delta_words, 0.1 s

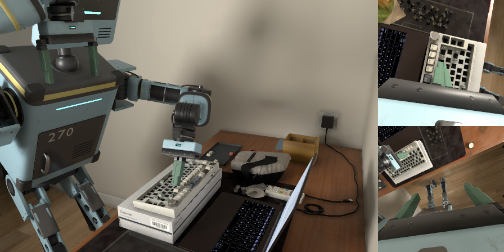R -280 104 736, 1 100 0, -61 0 -79, 110. L -49 438 809, -18 87 -46, -89 6 46, 0. Base. Camera 1319, -1 31 95, 100 2 0

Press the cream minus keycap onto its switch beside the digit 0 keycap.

R left 1 up 1 away 1 tipaway 0 L right 3 up 14 away 18 tipaway 2 ccw 2 tipleft 2 open 1 B500500500
